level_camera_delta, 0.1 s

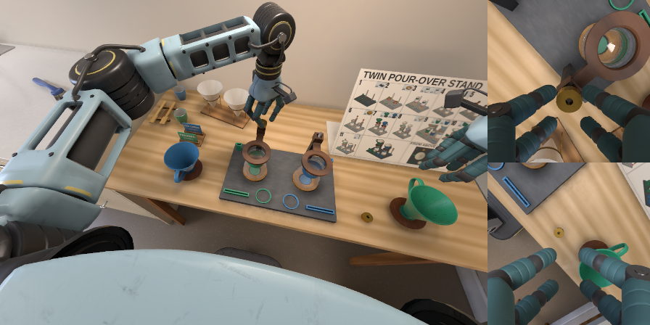R 397 293 179, 0 100 0, 76 0 65, 21, tips 19 -19 130, 19 18 130, -19 19 130, -19 -19 130. L 57 358 390, 1 100 0, -80 0 -59, 24, tips 19 20 131, 19 -20 131, -19 -20 131, -19 20 131. Base. Head 12 57. Camera 1337, 0 84 54, 100 0 0

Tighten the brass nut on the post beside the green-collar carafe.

R458495526501437500503t500498501i500503501m500502501r500497501 L487444498499455500501t500500500i500500500m500500500r500500500 B500500500
